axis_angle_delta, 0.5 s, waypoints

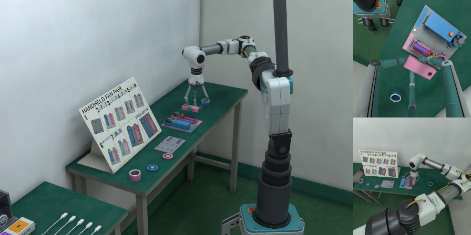R 372 -379 68, 0 0 -100, 87 -49 0, 38, tips 0 -24 199, 23 13 199, -22 13 199. Base. Camera 551 1823 1097, -3 -90 -44, -100 3 0

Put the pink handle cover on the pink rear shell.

position: 1.8 4.3 -0.6; rotation: -0.26 0.34 -0.90 0.3; gripper: 2.3; thumb: 0.0 0.8 -0.2; index: -1.3 -0.8 -0.4; middle: 1.4 -0.6 -0.4
base: 0.0 0.0 0.0
